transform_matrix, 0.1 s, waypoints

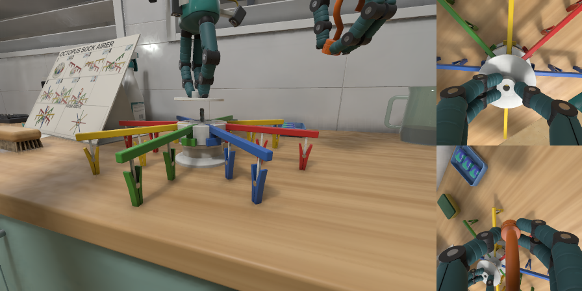R 518 -172 1081, 40 6 -91, -81 -43 -39, 17, tips 0 -17 146, 12 17 147, -12 16 146. L 537 29 1014, 0 0 -100, -90 -43 0, 15, tips 0 15 145, 12 -17 147, -12 -18 146. Base. Head 0 14. Camera 195 0 1003, 97 0 -25, 0 -100 0
right matrix: 0.419 -0.815 0.401 0.518 -0.900 -0.432 0.064 -0.172 0.121 -0.387 -0.914 1.081; gripper: 0.017; thumb: 0.000 -0.017 0.146; index: 0.012 0.017 0.147; middle: -0.012 0.016 0.146
left matrix: 0.429 -0.903 -0.003 0.537 -0.903 -0.429 -0.002 0.029 0.000 0.003 -1.000 1.014; gripper: 0.015; thumb: 0.000 0.015 0.145; index: 0.012 -0.017 0.147; middle: -0.012 -0.018 0.146
base: 0.000 0.000 0.000
head: -0.001 0.250

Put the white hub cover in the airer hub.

right matrix: 0.420 -0.814 0.402 0.518 -0.898 -0.436 0.057 -0.171 0.128 -0.385 -0.914 1.082; gripper: 0.002; thumb: 0.000 -0.008 0.143; index: 0.012 0.008 0.144; middle: -0.012 0.010 0.144
left matrix: 0.429 -0.903 0.007 0.538 -0.903 -0.429 0.000 0.025 0.003 -0.006 -1.000 0.997; gripper: 0.000; thumb: 0.000 0.004 0.141; index: 0.012 -0.009 0.144; middle: -0.012 -0.009 0.143
head: 0.006 0.247
